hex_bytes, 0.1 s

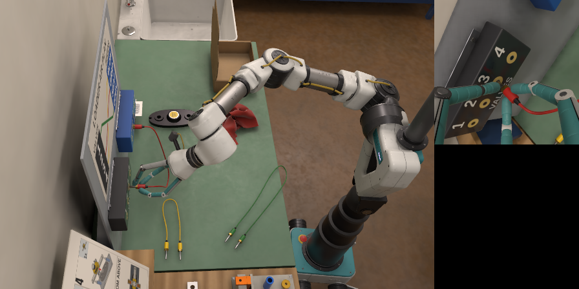R -145 1057 606, -73 68 -4, 68 73 5, 17, tips 0 -18 200, 11 7 200, -11 7 200. Camera 1314, 6 81 59, 100 -7 0

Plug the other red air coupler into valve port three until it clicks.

800800800800800800FDA800800800800800800800800800
